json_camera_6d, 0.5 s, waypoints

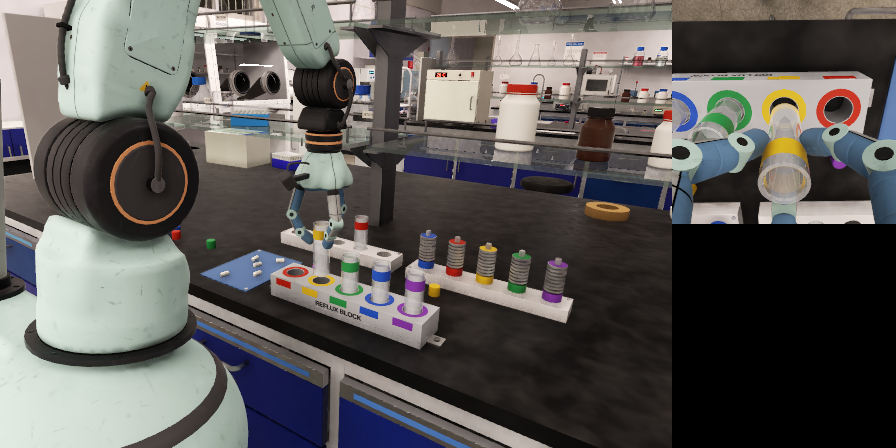R -23 23 774, -2 95 32, -42 -30 86, 23, tips 0 -20 145, 18 10 145, -15 9 144. Base. Camera 1205, 2 -95 -31
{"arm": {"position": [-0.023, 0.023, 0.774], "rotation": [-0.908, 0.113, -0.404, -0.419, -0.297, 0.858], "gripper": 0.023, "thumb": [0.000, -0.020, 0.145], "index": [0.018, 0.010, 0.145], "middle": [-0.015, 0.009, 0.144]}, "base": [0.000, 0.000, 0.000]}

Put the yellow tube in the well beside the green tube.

{"arm": {"position": [-0.021, 0.032, 0.777], "rotation": [-0.908, 0.114, -0.403, -0.419, -0.295, 0.859], "gripper": 0.009, "thumb": [0.000, -0.004, 0.137], "index": [-0.002, -0.003, 0.133], "middle": [0.003, -0.001, 0.134]}, "base": [-0.001, 0.000, 0.000]}
